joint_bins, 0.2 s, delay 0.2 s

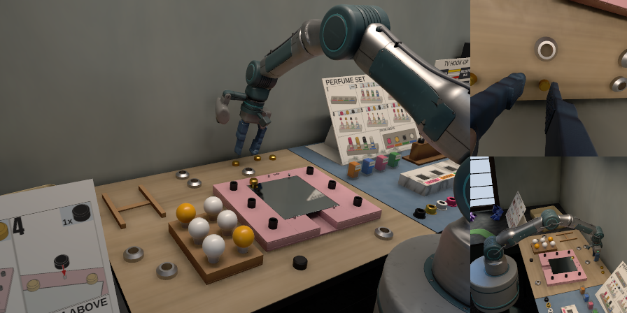R joints -2 59 60 13 54 1, 778 74 61, 12 18 -98, 9 98 20, 37. Torso joints 114. Base. Camera -226 569 514, 83 -40 -39, -42 -91 4

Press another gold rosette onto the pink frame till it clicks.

127 133 123 128 129 124 106 128 128 128 128
